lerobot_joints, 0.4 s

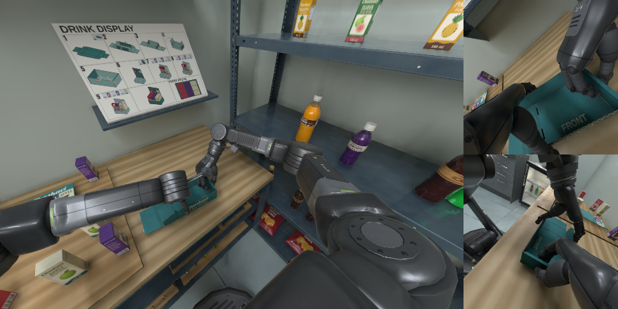R joints 65 43 -67 76 109 -85 -63, 452 -207 28, -23 -2 -97, -8 100 0, 3, tips 16 43 123, 23 61 124, 6 61 123, -10 43 54, -22 42 50. L joints 87 5 -102 97 47 -84 102, 453 -75 39, 0 0 -100, -100 -6 0, 96, tips 15 22 117, 21 -116 118, 4 -116 120, -12 -117 115, -28 -113 96. Torso joints 310. Base. Head -34 40. Camera 74 -48 550, 62 -43 -66, -56 -83 1
{"right_j1.pos": 65.0, "right_j2.pos": 43.3, "right_j3.pos": -66.8, "right_j4.pos": 75.7, "right_j5.pos": 109.3, "right_j6.pos": -85.2, "right_j7.pos": -63.3, "right_grip.pos": 4, "right_thumb_x.pos": 15.6, "right_thumb_y.pos": 42.5, "right_thumb_z.pos": 122.8, "right_index_x.pos": 23.1, "right_index_y.pos": 61.2, "right_index_z.pos": 124.2, "right_middle_x.pos": 6.1, "right_middle_y.pos": 60.7, "right_middle_z.pos": 123.1, "right_ring_x.pos": -9.7, "right_ring_y.pos": 43.4, "right_ring_z.pos": 54.2, "right_little_x.pos": -21.9, "right_little_y.pos": 41.8, "right_little_z.pos": 50.5, "left_j1.pos": 87.1, "left_j2.pos": 4.7, "left_j3.pos": -102.4, "left_j4.pos": 96.6, "left_j5.pos": 47.2, "left_j6.pos": -84.1, "left_j7.pos": 102.4, "left_grip.pos": 100, "left_thumb_x.pos": 15.1, "left_thumb_y.pos": 22.0, "left_thumb_z.pos": 117.4, "left_index_x.pos": 21.2, "left_index_y.pos": -116.0, "left_index_z.pos": 117.7, "left_middle_x.pos": 4.1, "left_middle_y.pos": -116.3, "left_middle_z.pos": 119.6, "left_ring_x.pos": -12.4, "left_ring_y.pos": -117.2, "left_ring_z.pos": 115.2, "left_little_x.pos": -27.7, "left_little_y.pos": -112.6, "left_little_z.pos": 96.3, "t1.pos": 310.0, "forward.pos": 0.0, "left.pos": 0.0, "turn_left.pos": 0.0, "pan.pos": -33.8, "tilt.pos": 39.7}

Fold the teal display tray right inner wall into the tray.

{"right_j1.pos": 62.8, "right_j2.pos": 47.1, "right_j3.pos": -65.6, "right_j4.pos": 83.8, "right_j5.pos": 106.5, "right_j6.pos": -78.0, "right_j7.pos": -59.8, "right_grip.pos": 8, "right_thumb_x.pos": 15.5, "right_thumb_y.pos": 39.9, "right_thumb_z.pos": 122.5, "right_index_x.pos": 23.0, "right_index_y.pos": 64.1, "right_index_z.pos": 123.6, "right_middle_x.pos": 6.1, "right_middle_y.pos": 63.6, "right_middle_z.pos": 123.0, "right_ring_x.pos": -9.8, "right_ring_y.pos": 43.0, "right_ring_z.pos": 55.4, "right_little_x.pos": -21.5, "right_little_y.pos": 41.8, "right_little_z.pos": 50.6, "left_j1.pos": 87.1, "left_j2.pos": 8.3, "left_j3.pos": -102.7, "left_j4.pos": 99.8, "left_j5.pos": 46.4, "left_j6.pos": -83.4, "left_j7.pos": 101.9, "left_grip.pos": 100, "left_thumb_x.pos": 15.4, "left_thumb_y.pos": 29.3, "left_thumb_z.pos": 113.8, "left_index_x.pos": 21.2, "left_index_y.pos": -123.0, "left_index_z.pos": 112.7, "left_middle_x.pos": 4.1, "left_middle_y.pos": -122.8, "left_middle_z.pos": 114.9, "left_ring_x.pos": -12.4, "left_ring_y.pos": -123.0, "left_ring_z.pos": 110.5, "left_little_x.pos": -28.8, "left_little_y.pos": -119.4, "left_little_z.pos": 90.4, "t1.pos": 309.7, "forward.pos": 0.0, "left.pos": 0.0, "turn_left.pos": 0.0, "pan.pos": -33.8, "tilt.pos": 39.7}
